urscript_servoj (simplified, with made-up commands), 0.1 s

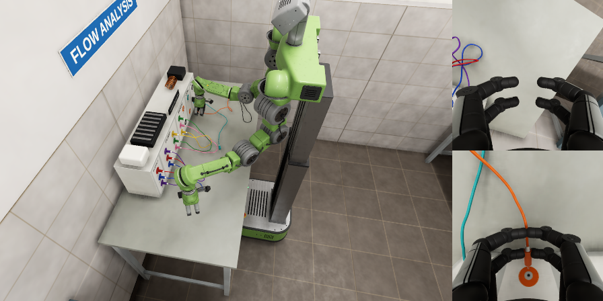R joints 8 2 38 57 142 114 43, 534 -260 52, 4 0 -100, -2 100 0, 0, tips 18 -6 131, 18 4 131, -18 11 129, -18 -11 129. L joints 46 -15 76 50 124 144 11, 374 497 193, 0 -1 -100, -40 92 -1, 26, tips 18 21 131, 18 -21 130, -18 -21 131, -18 21 131. Torso joints 847. Base. Camera 125 1012 1284, 11 -62 -78, -98 -18 0
right: servoj([0.1409, 0.0269, 0.6594, 0.9881, 2.4868, 1.9964, 0.7516])
right: rq_move(255)
right: set_thumb([0.018, -0.006, 0.131])
right: set_index([0.018, 0.004, 0.131])
right: set_middle([-0.018, 0.011, 0.129])
right: set_ring([-0.018, -0.011, 0.129])
left: servoj([0.7997, -0.2664, 1.3329, 0.8643, 2.1576, 2.5070, 0.1916])
left: rq_move(202)
left: set_thumb([0.018, 0.021, 0.131])
left: set_index([0.018, -0.021, 0.130])
left: set_middle([-0.018, -0.021, 0.131])
left: set_ring([-0.018, 0.021, 0.131])
set_torso([0.847])
set_base([0.000, 0.000, 0.0000])

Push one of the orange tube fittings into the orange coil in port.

right: servoj([0.1362, 0.0823, 0.6319, 0.9477, 2.4952, 1.9804, 0.7647])
right: set_thumb([0.018, 0.021, 0.104])
right: set_index([0.018, -0.033, 0.088])
right: set_middle([-0.018, -0.026, 0.094])
right: set_ring([-0.018, 0.025, 0.094])
set_base([0.000, 0.000, 0.0004])
